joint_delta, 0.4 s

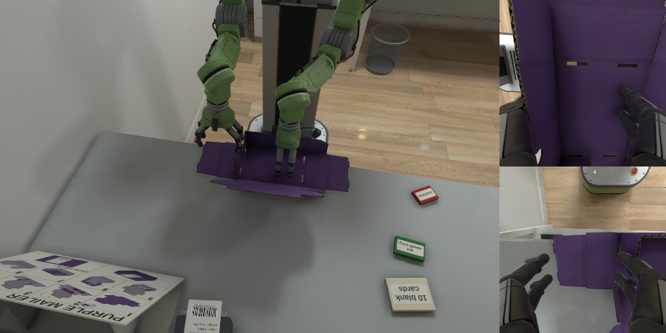R joints -7 -7 51 61 131 127 48, 514 -164 861, 5 -6 -100, -5 100 -7, 101, tips 19 -58 147, 18 59 147, -18 58 147, -18 -58 147. L joints -20 10 17 75 44 -125 -114, 503 45 815, 2 0 -100, 100 5 2, 107, tips 18 61 147, 18 -62 147, -18 -61 147, -18 62 147. Torso joints 752. Base. Camera 1117 85 1643, -55 -14 -82, -20 98 -3

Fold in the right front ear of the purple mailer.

R493542542447460591449487t500507500i500492500m500492500r500507500 L501511494480506495503498t500500500i500501500m500501500r500493501 B500500500
